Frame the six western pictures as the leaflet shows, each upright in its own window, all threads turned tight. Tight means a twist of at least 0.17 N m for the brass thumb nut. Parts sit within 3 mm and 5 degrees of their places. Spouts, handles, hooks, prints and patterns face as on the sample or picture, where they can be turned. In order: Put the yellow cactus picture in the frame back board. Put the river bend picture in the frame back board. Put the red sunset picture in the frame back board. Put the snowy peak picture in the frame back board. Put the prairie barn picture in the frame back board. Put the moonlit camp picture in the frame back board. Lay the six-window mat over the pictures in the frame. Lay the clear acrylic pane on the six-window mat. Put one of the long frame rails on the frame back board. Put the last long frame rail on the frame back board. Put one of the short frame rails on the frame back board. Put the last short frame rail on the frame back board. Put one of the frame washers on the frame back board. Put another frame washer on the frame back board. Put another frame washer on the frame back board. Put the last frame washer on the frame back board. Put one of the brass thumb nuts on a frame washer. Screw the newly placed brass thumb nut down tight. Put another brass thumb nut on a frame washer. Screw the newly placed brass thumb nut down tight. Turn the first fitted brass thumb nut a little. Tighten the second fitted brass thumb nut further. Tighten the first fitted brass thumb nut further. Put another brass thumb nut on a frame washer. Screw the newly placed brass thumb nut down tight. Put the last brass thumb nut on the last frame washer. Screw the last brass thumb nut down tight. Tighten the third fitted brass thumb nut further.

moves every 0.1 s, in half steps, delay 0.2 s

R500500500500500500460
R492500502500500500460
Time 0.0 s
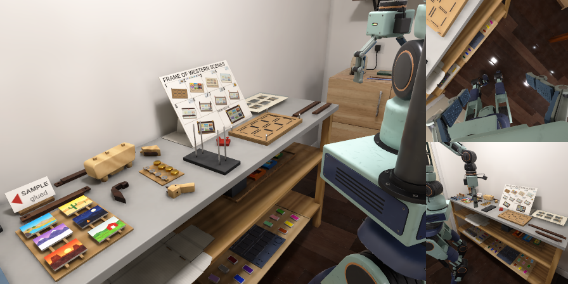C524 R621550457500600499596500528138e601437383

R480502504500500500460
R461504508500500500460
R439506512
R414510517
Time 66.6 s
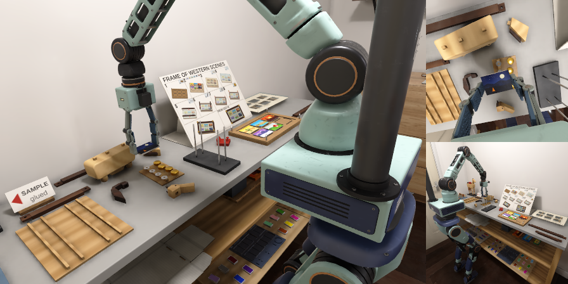C524 R446587455500600499565501576071e505463420

R578462597
R582464596502502500500
R587470595
R591482593
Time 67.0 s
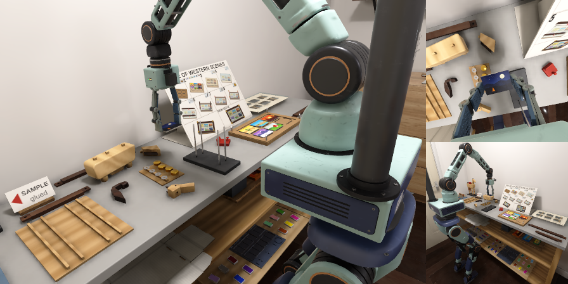C524 R465577479500600499565500576071e518458429

R593494590
R596508587
R598518585
R599528579
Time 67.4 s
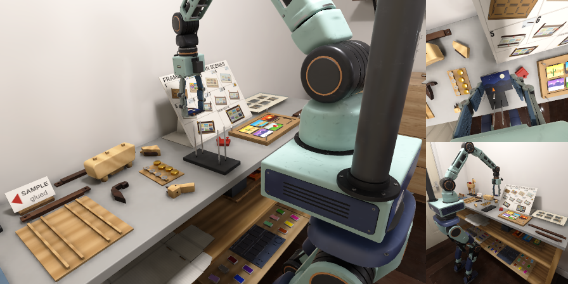C524 R483575497500600499565501576071e525458435

R600534576
R599538573
R603542570
R605542568
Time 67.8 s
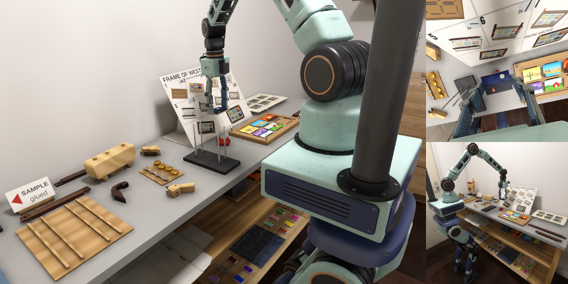C524 R505581514500600499565501576071e532462446

R606540565
R610540562
R609538559
R611534556502502500500
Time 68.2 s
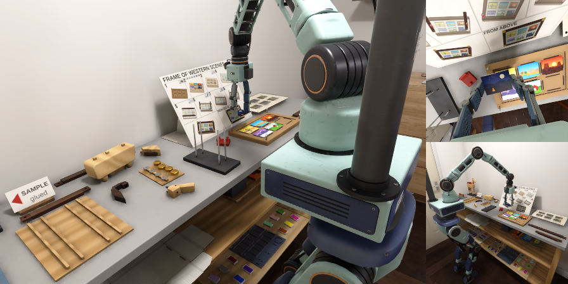C524 R529591529500600499565501576071e542470457

R614534555
R614534552
R609534546
R591528540
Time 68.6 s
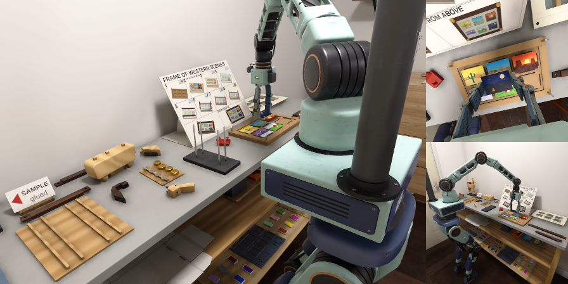C524 R553598541499600499566501575071e553479466

R571520529
R547512522
R529508513
R513504506
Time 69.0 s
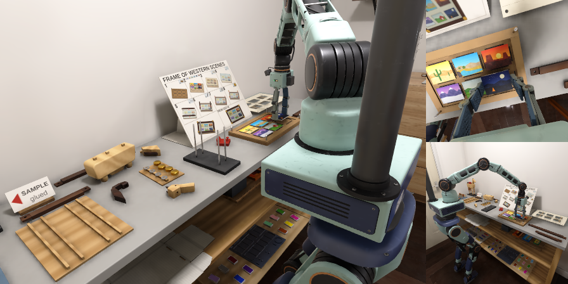C524 R572604548499600499566501575071e564490472

hold
hold
R500500500
R500502500
R500508500
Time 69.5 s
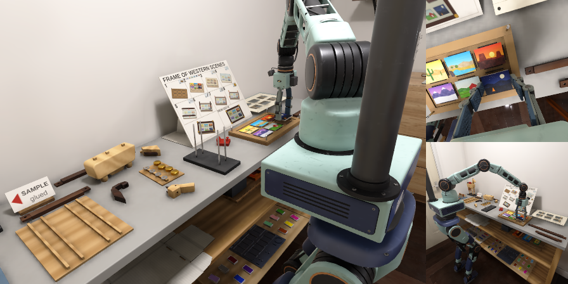C524 R574605550500600499566501575071e566492473

R500514500
R500516500
R500516500
R500510500
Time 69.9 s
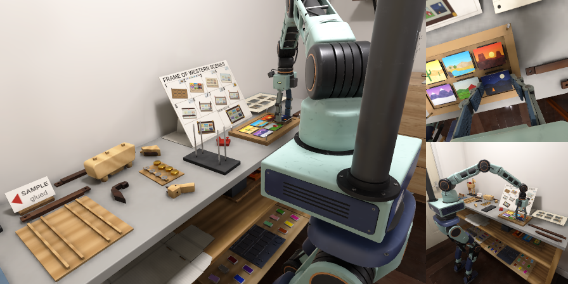C524 R574607550500600499566501575071e566493474

R500506500
hold
hold
R500504500498500500510
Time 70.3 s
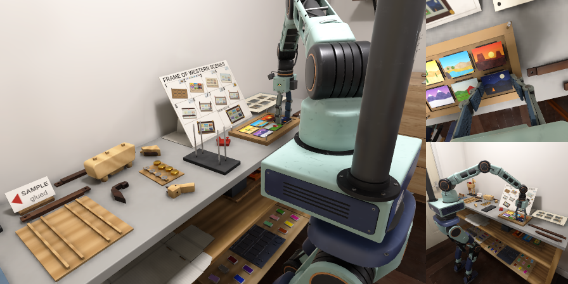C524 R574609550500600500566500575071e566495474

R500504500498500500506
R500502500500500500500
hold
R500496498
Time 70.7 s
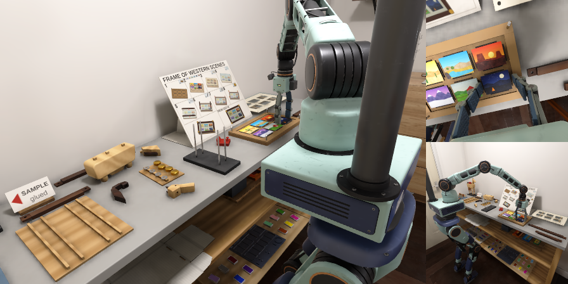C524 R574609550500600499566501575078e566495474

R500484500
R500464502500500500460
R500446500500500500460
R500448500500500500460
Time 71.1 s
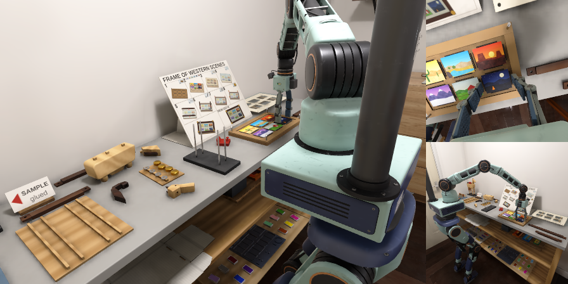C524 R574605550500600499566500575071e566493473

R500460500500500500460
R500478500498500500470
hold
R500500500
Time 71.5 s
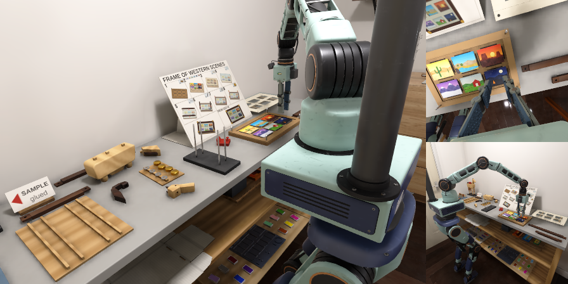C524 R574596550500600499566500575025e566488471

hold
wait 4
B498498500
B497495500
B495492500
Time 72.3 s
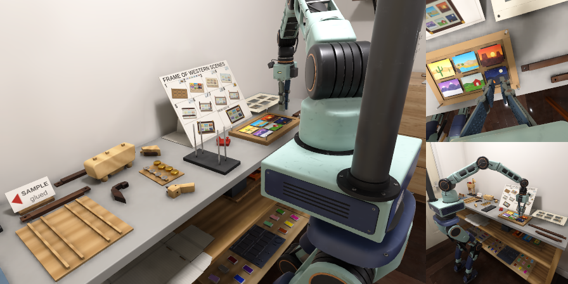C524 R574596550500600499566501575016e566488471

B494489500
B493487500
B491484499
B490482499
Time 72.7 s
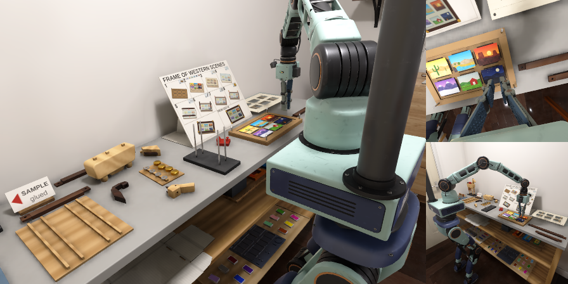C524 R578596551500600499566501575016e569488472

B489480500
B487478500
B486476500
B485473500
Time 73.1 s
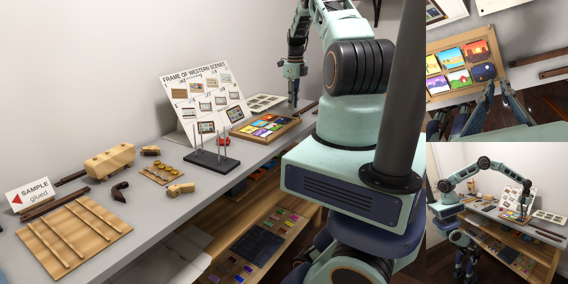C524 R586596554500600499566501575016e578488475

B484472499
B482470499
B482468500
B481466500
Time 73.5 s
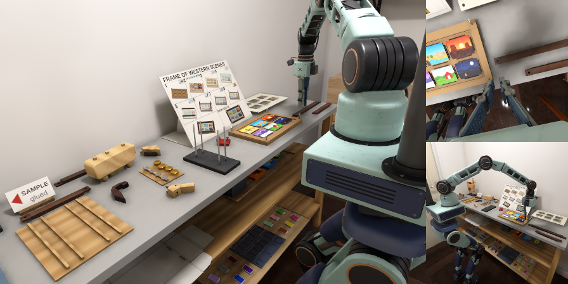C524 R599596558500600499566501575016e590488480

B480466499
B479465499
B479463500
B479462500
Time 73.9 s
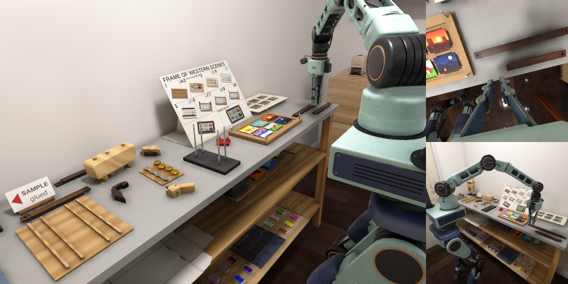C524 R615596563500600499566501575016e607488485

B478462499
B478462499
B477461499
B477460500
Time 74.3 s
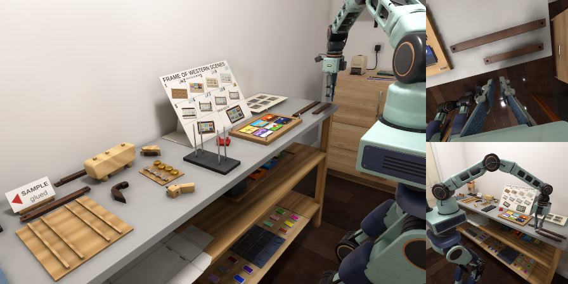C524 R633596569500600499566501575016e625488491

B477459500
B477460499
B478461499
B478461500
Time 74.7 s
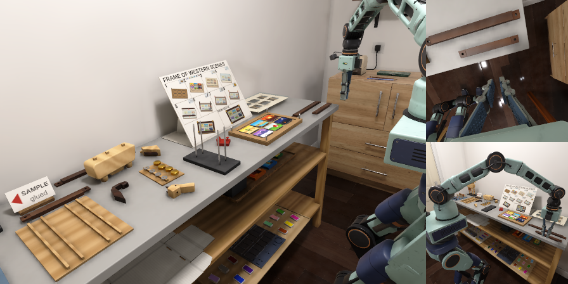C524 R655596576500600499566501575016e649488499

B479462500
B479463499
B479464499
B480466499
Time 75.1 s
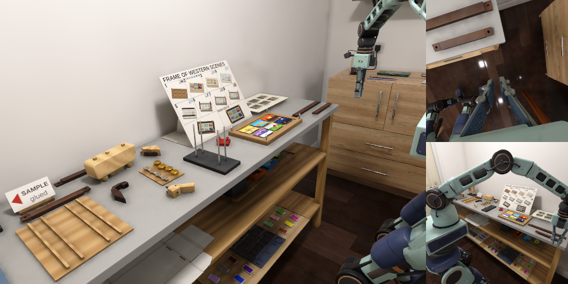C524 R672596582500600499567501575016e663488503

B480466500
B482468500
B482469500
B483471499
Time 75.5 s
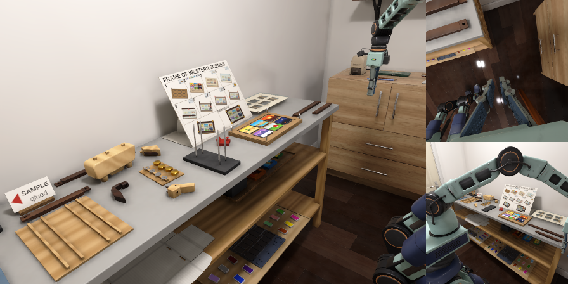C524 R689596587500600499567501574016e680488509

B484473499
B486475500
B487477500
B488479500
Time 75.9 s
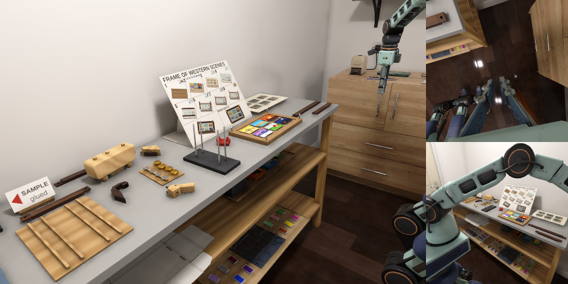C524 R704596592500600499567501574016e694488514

B489481499
B491484499
B492486500
B494489500
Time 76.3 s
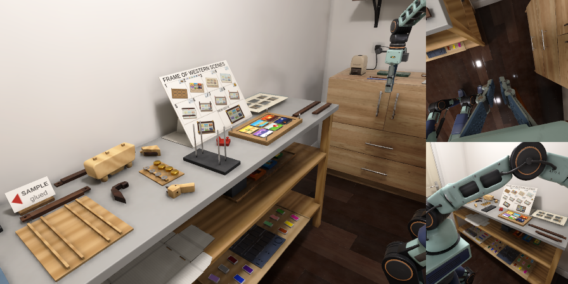C524 R714596595500600499567501574016e705488517

B495491500
B497494500
B498497500
hold
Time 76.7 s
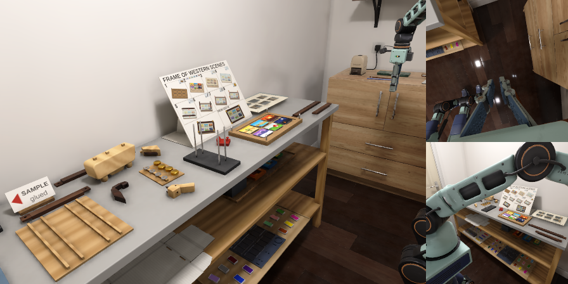C524 R720596597500600499567501574016e710488519

hold
hold
R492500500502504500500
R482498501506510501500
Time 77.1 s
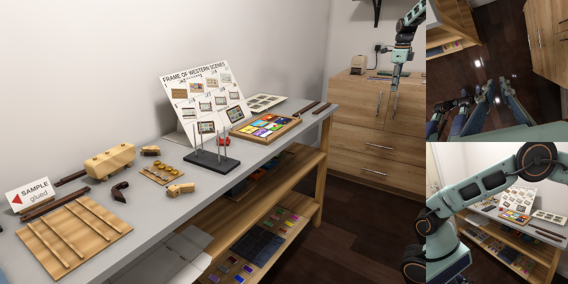C524 R720596597500600499567501574016e711488519

R468496502513518502500
R458496502516524501500
R447496502518528501500
R445496502519530503500
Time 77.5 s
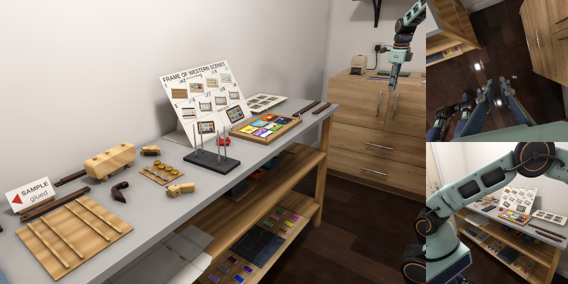C524 R715596597499600505574497567016e707482516

R443496503521530504500
R443496503521528502500
R439496501521528504500
R439496501522528506500
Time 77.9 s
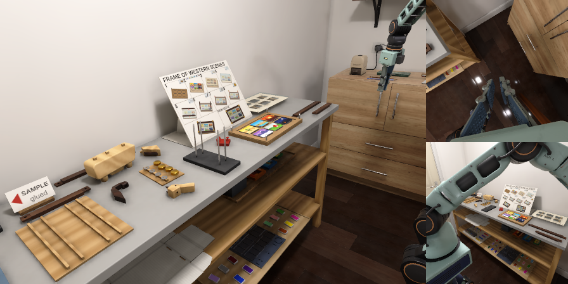C524 R704595598501598521587489548016e697475511

R438496504522526508500
R431498503522526510500
R427500504523524512500
R427500502525522514500
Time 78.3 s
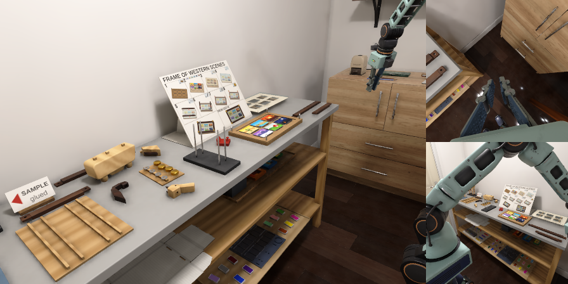C524 R692594598502594534595487530016e689472507

R425502502525522515500
R421502503523520516500
R415504504522518520500
R413504502523516522500
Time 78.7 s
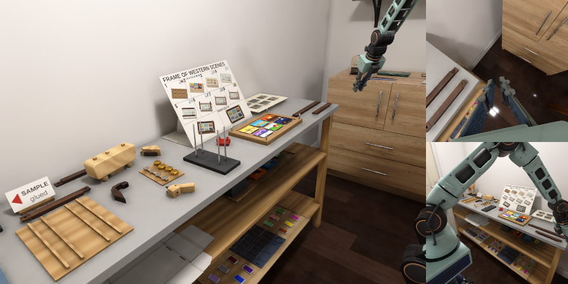C524 R674594599500585553600495508016e674471501

R413504502521512524500
R407506504520510529500
R413508502518508529500
R411508501516506532500
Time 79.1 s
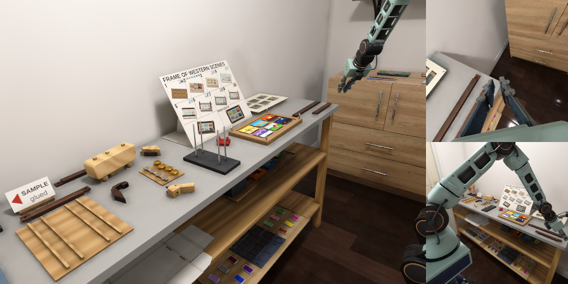C524 R654595600493575566599512497016e668474501

R409508501513504534500
R415508504509502535500
R417510504505500536500
R417508502503500538500
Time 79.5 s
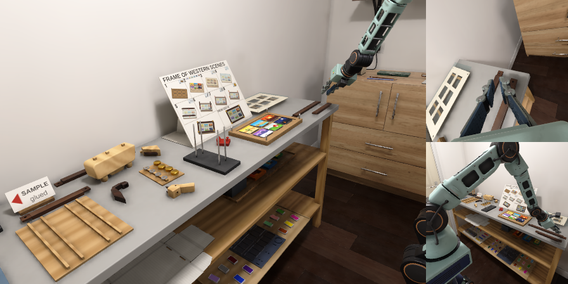C524 R637597600482565574594532494016e669478504

R421508501501498538500
R425506502499496537500
R429502503497496535500
R433502501495496536500
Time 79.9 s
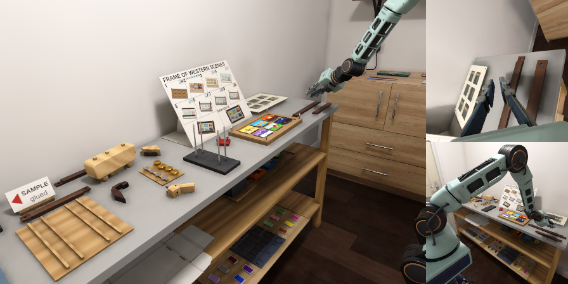C524 R617599601464555576580560495016e676489514

R435504500493496536500
R439506501490496534500
R441508501488496535500
R443510501488496535500
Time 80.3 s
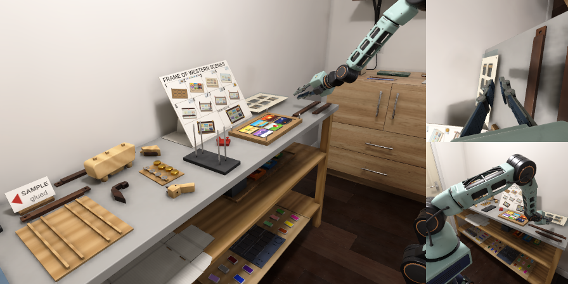C524 R603599601451547573564577493016e681496519

R443514501486494535500
R445516500486494533500
R447518500486496531500
R455518498489496527500
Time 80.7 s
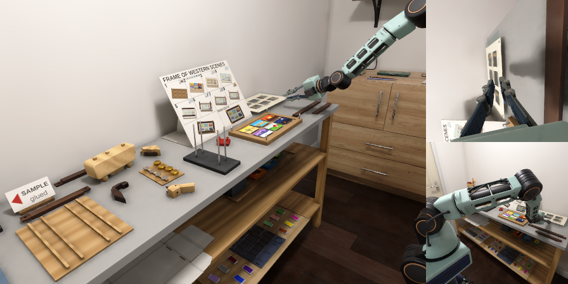C524 R590601602438539568542590486016e687510525

R473522499493496518500
R490524500
R498516498498498502500
hold
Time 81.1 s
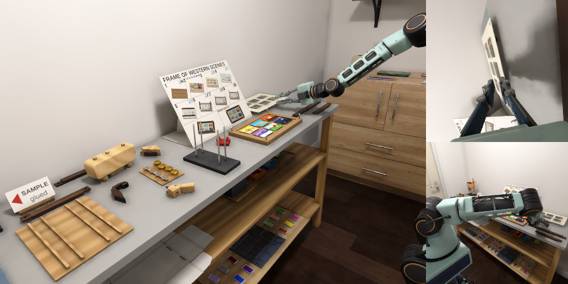C524 R581605602430532564524595479016e690526527

hold
hold
R500508508
R499518516
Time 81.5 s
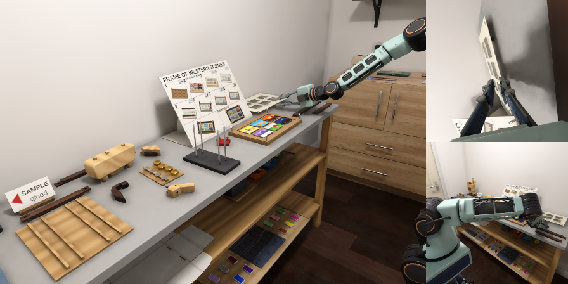C524 R581606602429532563523595478016e690528527

R498526521
R497526525
R492516522
R489506516
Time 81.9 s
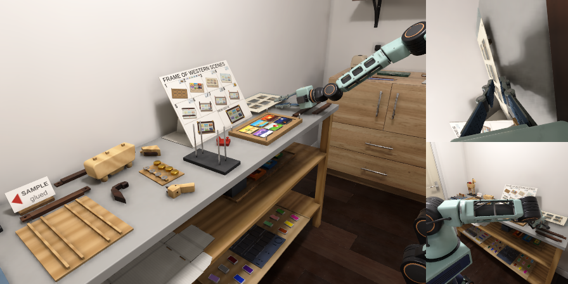C524 R580611606429532563524595478016e689535526

R486502513
R488500510
R491494506502500502500
R496484503505500505500
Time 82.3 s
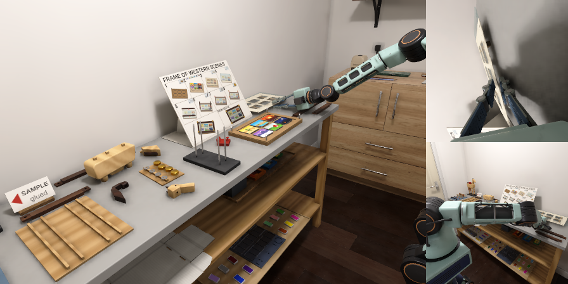C524 R578612609429532563524595478016e686538525

R500478500508500509500
R502476500510500512500
R500480500513500514500
R500486502513500514500
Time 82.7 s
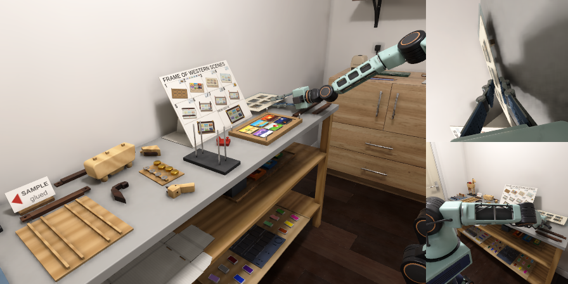C524 R577609610428527564520596482016e687539526

R500488500510500512500
R502492500508500509500
hold
hold
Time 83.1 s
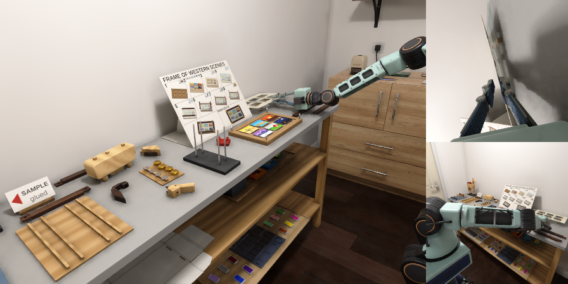C524 R577605610426514566510599491016e689545525

hold
R498500498500500500484
R498500500
hold
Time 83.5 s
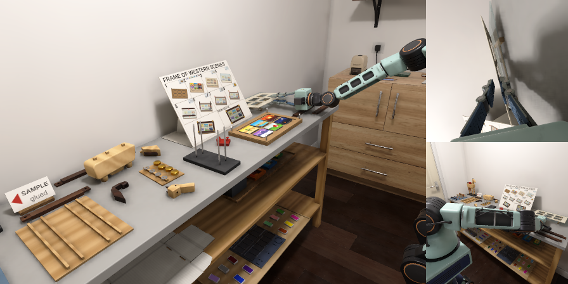C524 R577605610426512566509599492014e689546525

hold
R500500500
hold
hold
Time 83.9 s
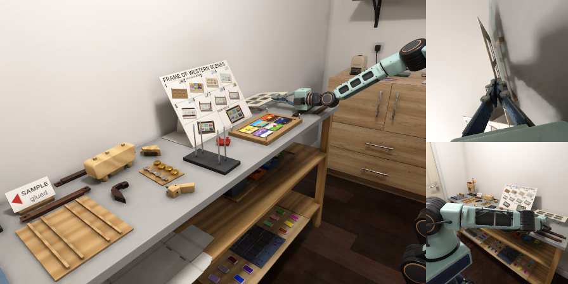C524 R577605610426512566509599492001e689546525

hold
R500488500
R504474497
R520458490
R537446483
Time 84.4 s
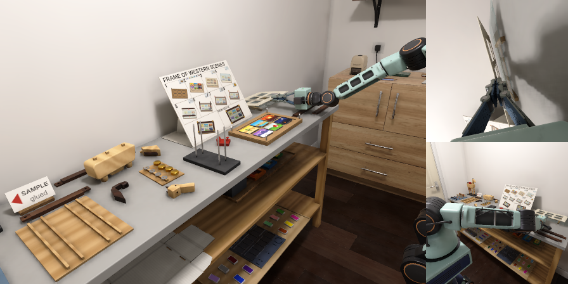C524 R577603610426512566509599492001e689545525

R550438474
R555438469
R556440465
R553442459
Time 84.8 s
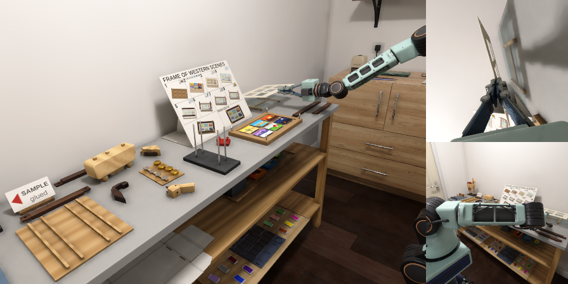C524 R586592605426513566509599491001e699533528

R546444451
R533446441
R509456431
R488466425
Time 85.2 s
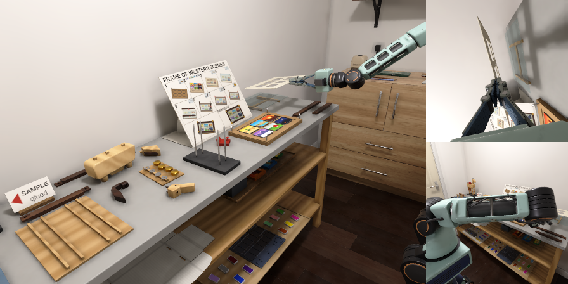C524 R597578593426513566509599491001e715515527

R467480425
R453492425502500502500
R449502424e460514506
R455510423500498502500e462522505
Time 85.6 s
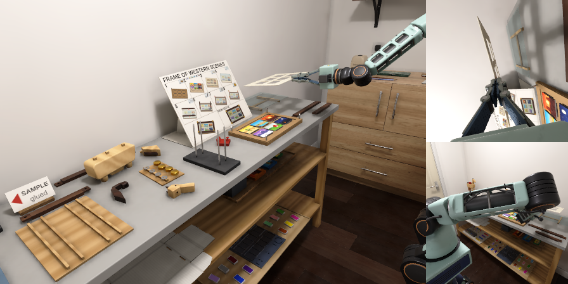C524 R591573577426512566509599492001e710508526

R461518422501498504500
R465524423
R468532421
R473536422
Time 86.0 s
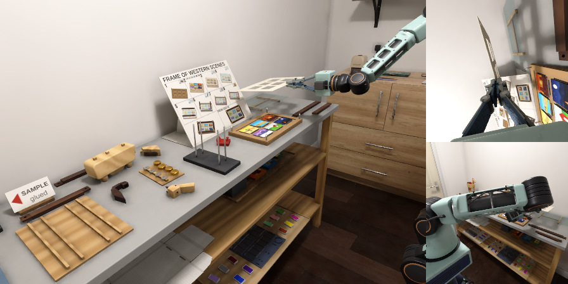C524 R584576563426511566508599493001e704512527

R475540423
R479544425502498502500
R482546426
R484548426
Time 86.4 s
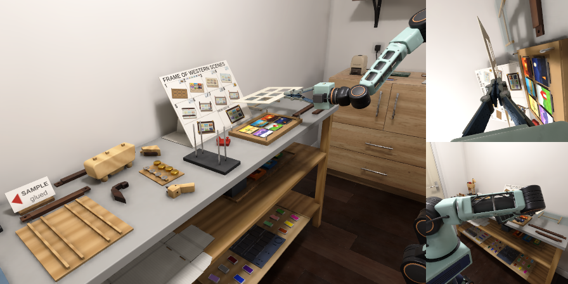C524 R578584545426510566507599493001e693520527

R484546430
R488540439
R491530455
R495518474
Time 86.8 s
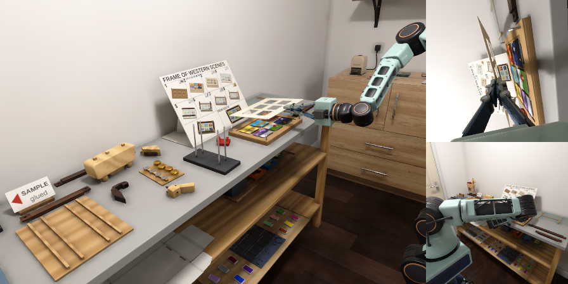C524 R574594530425509566507600494001e683532525

R498508490
hold
hold
R499504496
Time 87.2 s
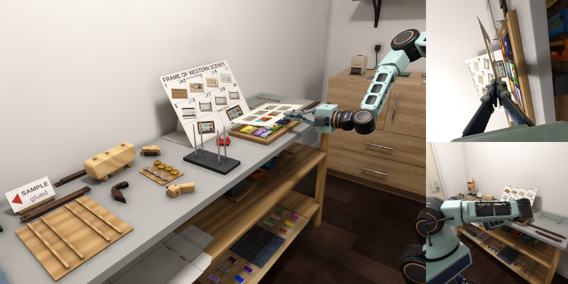C524 R573597525425509566507600494001e679537524

R496510491
R496512489
R497508493
R499504496
hold
